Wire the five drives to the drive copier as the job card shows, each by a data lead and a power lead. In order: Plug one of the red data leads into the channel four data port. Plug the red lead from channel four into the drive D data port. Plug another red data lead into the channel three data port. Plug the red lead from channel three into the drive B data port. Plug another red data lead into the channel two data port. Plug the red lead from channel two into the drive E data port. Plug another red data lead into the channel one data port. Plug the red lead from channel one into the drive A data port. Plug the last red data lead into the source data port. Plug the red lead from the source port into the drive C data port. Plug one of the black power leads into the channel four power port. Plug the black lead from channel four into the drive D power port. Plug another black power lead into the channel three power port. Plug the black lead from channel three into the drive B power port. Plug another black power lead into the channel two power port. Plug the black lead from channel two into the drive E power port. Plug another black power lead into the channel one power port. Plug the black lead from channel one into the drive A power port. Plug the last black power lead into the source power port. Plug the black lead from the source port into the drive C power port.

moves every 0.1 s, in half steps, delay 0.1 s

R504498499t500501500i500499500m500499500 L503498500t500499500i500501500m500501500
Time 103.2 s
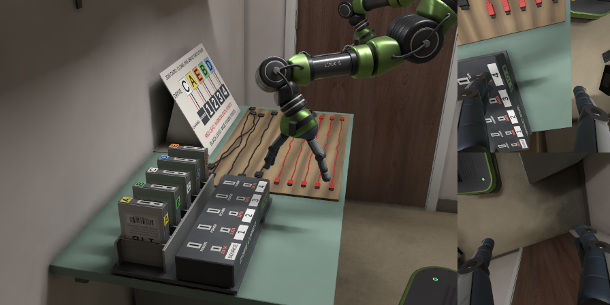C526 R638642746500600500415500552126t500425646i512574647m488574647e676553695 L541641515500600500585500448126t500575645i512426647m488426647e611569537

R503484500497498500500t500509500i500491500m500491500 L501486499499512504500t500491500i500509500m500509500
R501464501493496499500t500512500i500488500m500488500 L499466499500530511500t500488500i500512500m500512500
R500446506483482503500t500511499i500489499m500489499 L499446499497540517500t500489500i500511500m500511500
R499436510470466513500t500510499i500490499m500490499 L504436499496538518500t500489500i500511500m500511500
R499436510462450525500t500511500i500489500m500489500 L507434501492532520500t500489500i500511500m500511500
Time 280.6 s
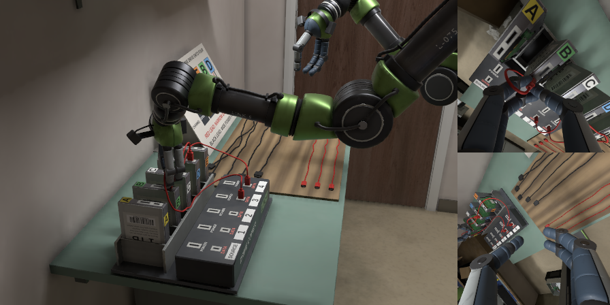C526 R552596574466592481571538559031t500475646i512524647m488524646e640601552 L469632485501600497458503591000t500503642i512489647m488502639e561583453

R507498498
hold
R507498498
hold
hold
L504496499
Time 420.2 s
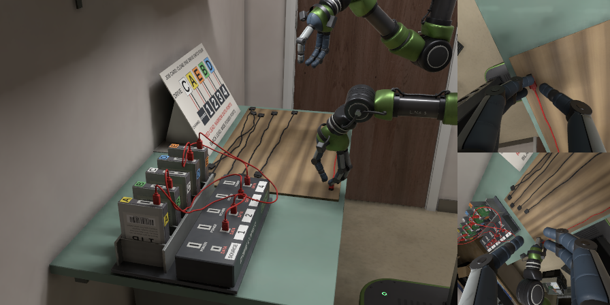C526 R557595593467592480570538561031t500475646i512524647m488524647e657600627 L570667548501600494423505564013t500517645i512492647m488483647e664597513

L501514496
L503510500
L503508500
Li500499500
hold
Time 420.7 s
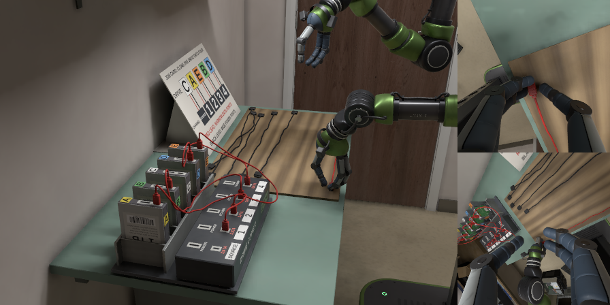C526 R557595593467592480570538561031t500475646i512524647m488524647e657600627 L570669547501600493423505564013t500517645i512492646m488483647e664597513

Li500499501
Li500499502
hold
Li500500503
hold
R500500500
Li500499501
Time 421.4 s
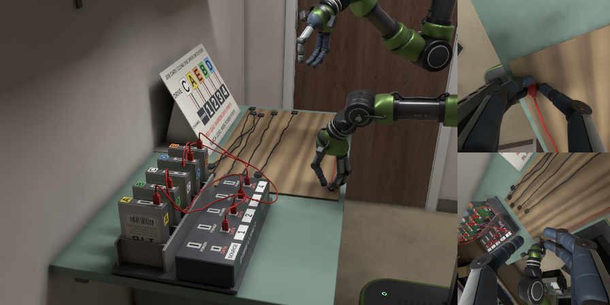C526 R557595593467592480570538561031t500475646i512524647m488524647e657600627 L570669547500600493423505564013t500517645i512493648m488483647e664597513

Li500498499
Li500498498
Li500497498
R501498501
Li500498501
Li500500503
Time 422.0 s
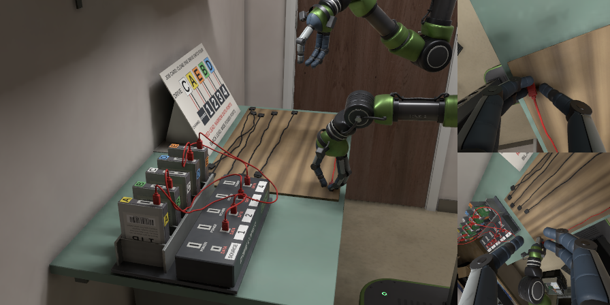C526 R557596593467592480570538561031t500475646i512524647m488524647e657601627 L570670547501600493423505564013t500517645i512491645m488483647e664597513

L504504501i500502504
Li500504503
Li500503503
hold
Li500500501
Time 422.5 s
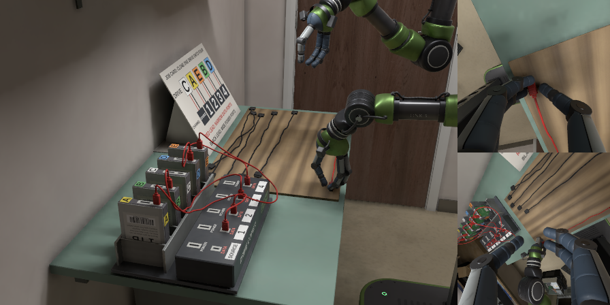C526 R557595593467592480570538561031t500475646i512524647m488524647e657600627 L570669547500600493423505564012t500517645i512494648m488483647e664597513

Li500499499
Li500497497
Li500494497
Li500495497
Lt500492501i500496500m500505500
